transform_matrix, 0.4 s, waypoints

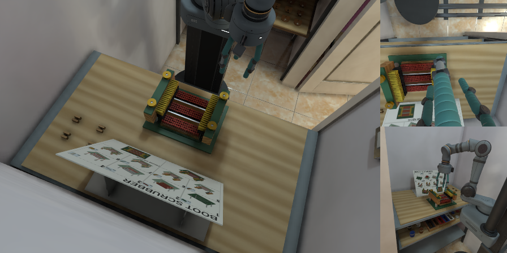R 384 192 247, 0 -1 -100, -65 76 0, 70. Base. Camera 887 208 838, -40 -11 -91, -37 93 5
matrix: -0.757 -0.654 -0.003 0.384 -0.654 0.757 -0.009 0.192 0.008 -0.005 -1.000 0.247; gripper: 0.070
base: 0.000 0.000 0.000

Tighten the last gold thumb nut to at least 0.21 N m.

done
